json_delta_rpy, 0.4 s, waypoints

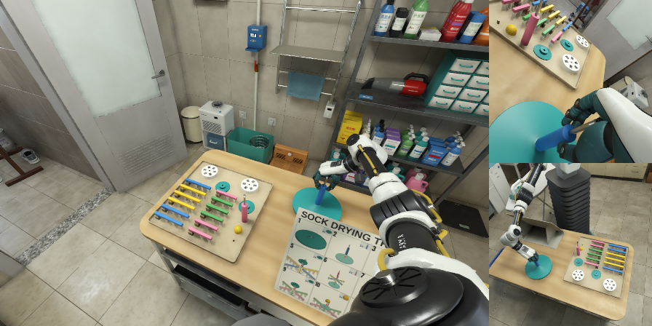R 405 -611 138, 0 0 -100, 83 55 0, 20, tips 15 29 125, 24 64 126, 6 64 125, -10 40 66, -21 39 59. Base. Head -30 42. Camera 64 -49 790, 64 -37 -67, -50 -87 0

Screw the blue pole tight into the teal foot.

{"arm": {"position": {"x": -1.2, "y": -0.6, "z": 0.1}, "rotation": {"roll": -0.1, "pitch": 0.4, "yaw": -21.9}, "grip": 0.03, "thumb": {"thumb_x": 1.9, "thumb_y": 17.1, "thumb_z": -5.8}, "index": {"index_x": -1.0, "index_y": -8.7, "index_z": -3.4}, "middle": {"middle_x": 0.1, "middle_y": -8.2, "middle_z": -4.0}, "ring": {"ring_x": 0.0, "ring_y": 0.0, "ring_z": -5.3}, "little": {"little_x": 0.9, "little_y": 1.3, "little_z": -3.6}}}
